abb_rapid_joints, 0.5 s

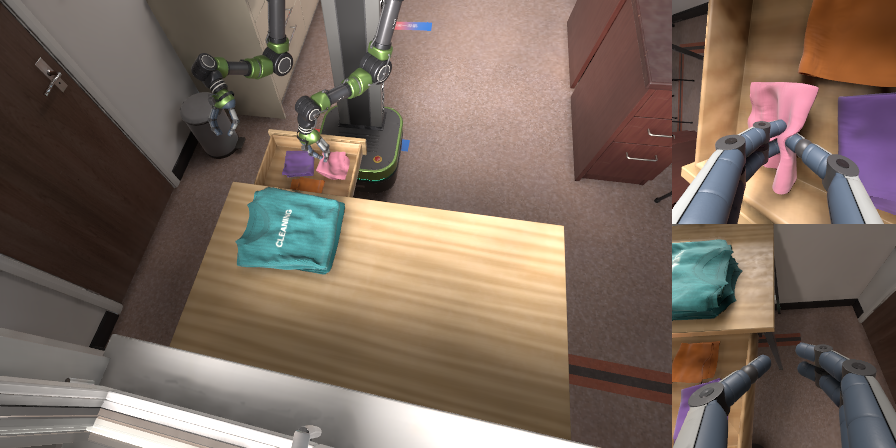R joints 35 10 117 59 -106 66, 565 -379 921, 70 -1 -72, 1 -100 2, 27, tips 0 -23 146, 12 21 146, -12 22 147. L joints -37 14 89 4 -86 124, 508 -24 737, 20 45 -87, 7 -89 -45, 0, tips 0 7 146, 12 -6 148, -12 -6 147. Torso joints 534. Base. Camera 1397 365 2022, -41 -19 -89, -20 97 -11
T_ROB_R: MoveAbsJ [34.5,9.5,116.7,58.8,-105.8,65.7], vmax, fine, tool0;
T_ROB_R: g_MoveTo 27.3;
T_ROB_R: Set_thumb [0.0,-22.9,145.6];
T_ROB_R: Set_index [11.5,21.2,146.3];
T_ROB_R: Set_middle [-11.5,21.9,146.8];
T_ROB_L: MoveAbsJ [-36.9,14.3,88.9,3.5,-86.2,123.9], vmax, fine, tool0;
T_ROB_L: g_MoveTo 0.0;
T_ROB_L: Set_thumb [0.0,7.0,145.6];
T_ROB_L: Set_index [11.5,-5.8,147.6];
T_ROB_L: Set_middle [-11.5,-5.7,147.4];
Set_torso [534.2];
Set_base [0.0,0.0,0.0];

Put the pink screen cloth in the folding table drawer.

T_ROB_R: g_MoveTo 27.7;
T_ROB_R: Set_thumb [0.0,-23.0,145.6];
T_ROB_R: Set_index [11.5,21.1,146.4];
T_ROB_R: Set_middle [-11.5,21.7,146.9];
T_ROB_L: MoveAbsJ [-41.9,19.8,76.9,-3.1,-84.3,127.9], vmax, fine, tool0;
T_ROB_L: g_MoveTo 0.4;
T_ROB_L: Set_thumb [0.0,-9.8,137.2];
T_ROB_L: Set_index [11.5,8.6,140.3];
T_ROB_L: Set_middle [-11.5,8.0,140.7];
Set_base [0.1,0.2,0.0];
